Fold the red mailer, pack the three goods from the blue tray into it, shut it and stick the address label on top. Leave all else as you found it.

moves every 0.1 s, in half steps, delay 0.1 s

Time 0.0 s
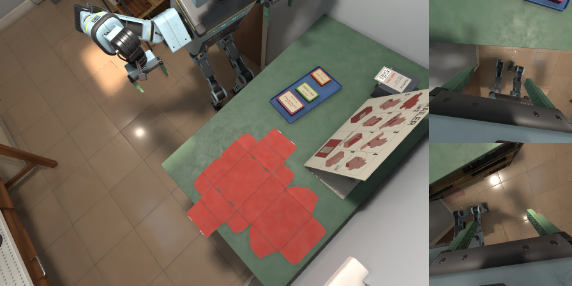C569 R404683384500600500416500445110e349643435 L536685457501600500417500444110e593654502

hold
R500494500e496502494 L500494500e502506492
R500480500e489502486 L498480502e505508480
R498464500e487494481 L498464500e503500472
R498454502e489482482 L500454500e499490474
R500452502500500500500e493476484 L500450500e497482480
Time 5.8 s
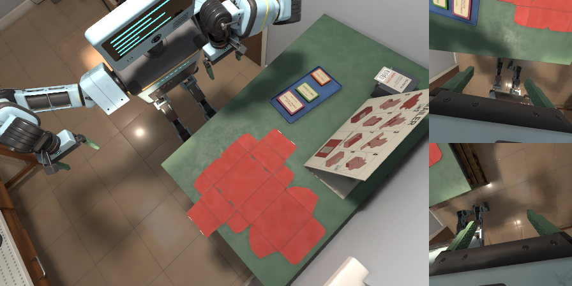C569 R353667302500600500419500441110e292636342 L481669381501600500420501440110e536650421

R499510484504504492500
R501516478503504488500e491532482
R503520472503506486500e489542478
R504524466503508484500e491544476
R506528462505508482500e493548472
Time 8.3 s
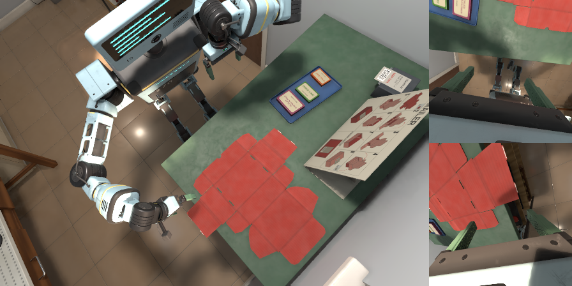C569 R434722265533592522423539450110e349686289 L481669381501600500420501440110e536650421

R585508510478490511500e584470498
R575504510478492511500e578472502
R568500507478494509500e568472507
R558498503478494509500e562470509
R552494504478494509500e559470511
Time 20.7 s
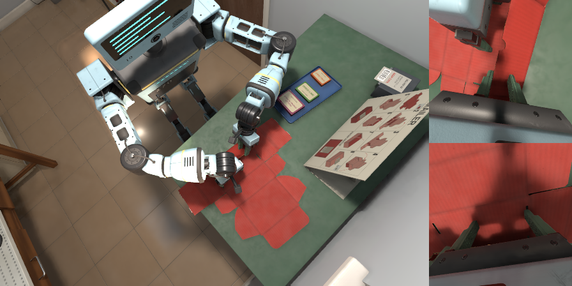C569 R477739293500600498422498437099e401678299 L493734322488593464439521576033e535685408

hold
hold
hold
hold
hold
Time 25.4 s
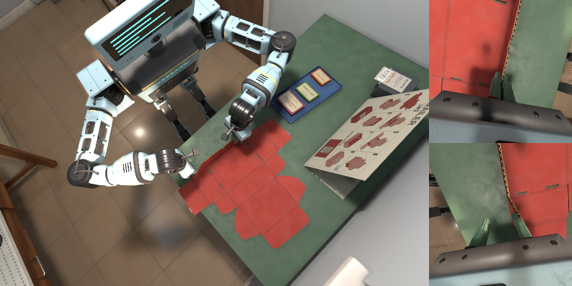C569 R438728304517598513561500421048e353679288 L484729332481597485439501579003e533681406

R556500495
R555500511e556494501
R547500524e546492502
R536502538 L498518502
R524502543
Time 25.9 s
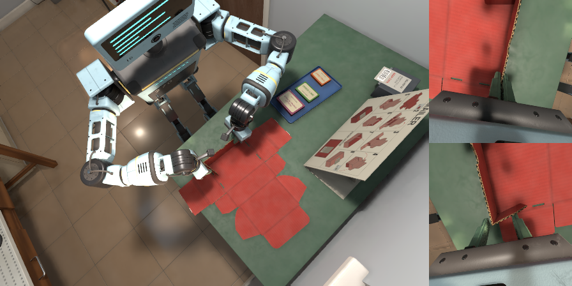C569 R451728304516598513561500421048e366678288 L484729332481597485439501579003e533680406

R513500527
R504500508500500500460
R504502502502500500460
R506502502502500500460
R504502502500500500472
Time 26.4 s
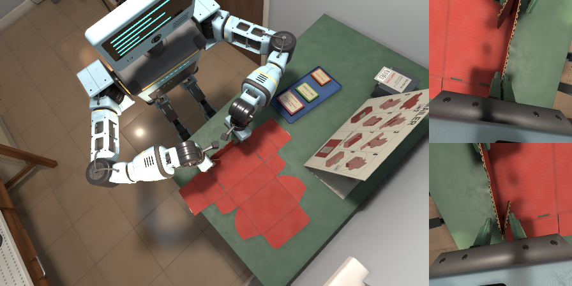C569 R455728310517598512561500420028e371679289 L484729332481597484439501579003e533681406

hold
hold
hold
R500508502
R500514502
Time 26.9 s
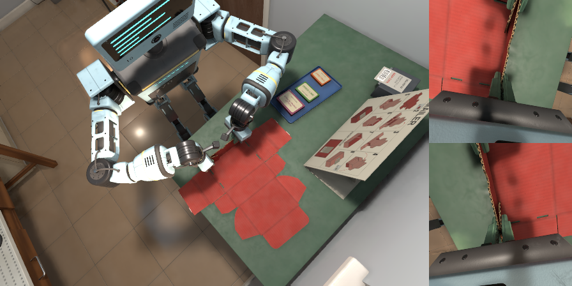C569 R456728310518598511560499420008e371679289 L484729332481597485439501580003e533681406

hold
hold
L502502498500500500500
hold
hold
hold
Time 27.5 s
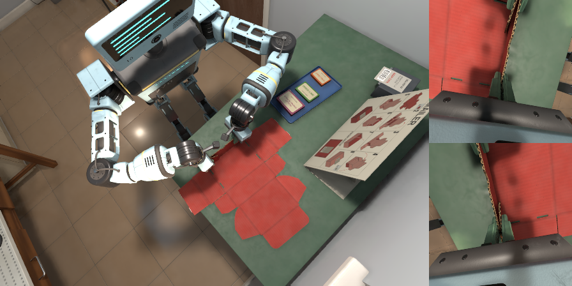C569 R456728310517598511560499420007e371679289 L484729332481597485439500579003e533681406

L502502498500500500527
hold
L500502500
L500500500
L500490502500500500518
L500466508
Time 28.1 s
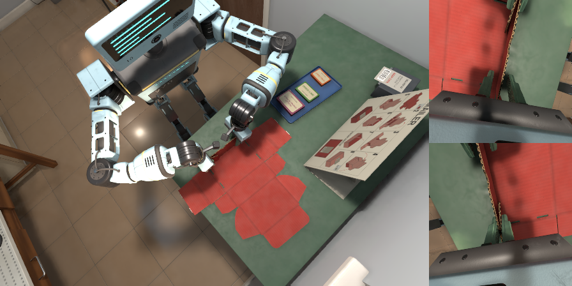C569 R456728310517598512560499420007e371679289 L484729332481597485439500579030e533681406

L501444518502502500500
L503434528502502498500
L506436538502500498500
L506446552e518468537
L509468564502500500500
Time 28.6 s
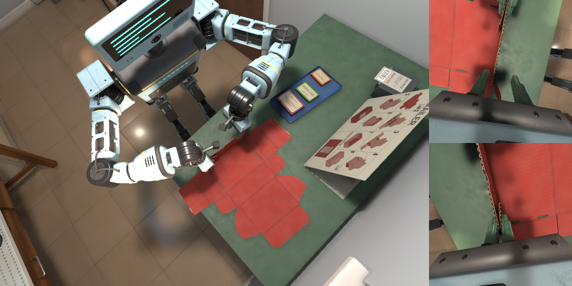C569 R456728310517598512560499420007e371679289 L484715338482597486440500580048e535674409

L511496570
L511526564502500500500
L508554550
L506570532502500498500
L507578516
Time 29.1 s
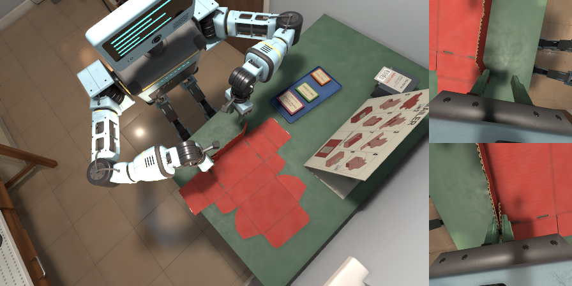C569 R456728310517598512560499420007e371679289 L486715354483598486440500580048e541675423

L512566503e503526514
L532538492
L547510480
L549502472
L540500462
